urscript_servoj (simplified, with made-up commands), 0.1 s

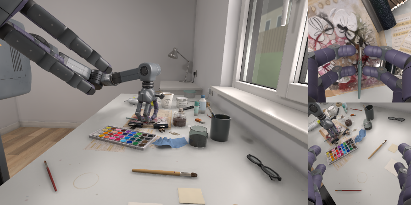R joints 65 107 -62 117 -39 53 -130, 544 -300 1063, 47 66 -59, 67 -70 -25, 151, tips 22 -87 176, 22 87 176, -22 87 176, -22 -87 176. L joints 45 41 -39 86 -124 103 -87, 641 230 759, 0 0 -100, -40 -92 0, 13, tips 22 16 156, 22 -16 155, -22 -16 155, -22 16 155. Torso joints 518. Camera 712 -633 1064, -4 97 -23, 100 5 1
right: servoj([1.1267, 1.8636, -1.0902, 2.0428, -0.6803, 0.9290, -2.2641])
right: rq_move(0)
right: set_thumb([0.022, -0.087, 0.176])
right: set_index([0.022, 0.087, 0.176])
right: set_middle([-0.022, 0.087, 0.176])
right: set_ring([-0.022, -0.087, 0.176])
left: servoj([0.7846, 0.7204, -0.6816, 1.5070, -2.1678, 1.7910, -1.5250])
left: rq_move(233)
left: set_thumb([0.022, 0.016, 0.156])
left: set_index([0.022, -0.016, 0.155])
left: set_middle([-0.022, -0.016, 0.155])
left: set_ring([-0.022, 0.016, 0.155])
set_torso([0.518])

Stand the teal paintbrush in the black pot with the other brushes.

left: servoj([0.7773, 0.7239, -0.6824, 1.5122, -2.1677, 1.7848, -1.5227])
left: set_index([0.022, -0.016, 0.156])
left: set_middle([-0.022, -0.016, 0.156])
left: set_ring([-0.022, 0.016, 0.156])
